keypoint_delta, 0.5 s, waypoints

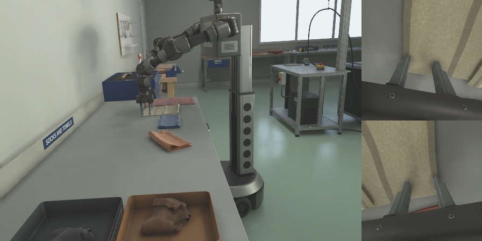R -259 484 2136, 0 100 0, -100 0 1, 40. L -256 483 1939, 0 100 0, 100 0 -1, 40. Base. Camera 1321, -1 27 96, 100 5 0

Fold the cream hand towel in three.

R500506500 L500506500 B500500500
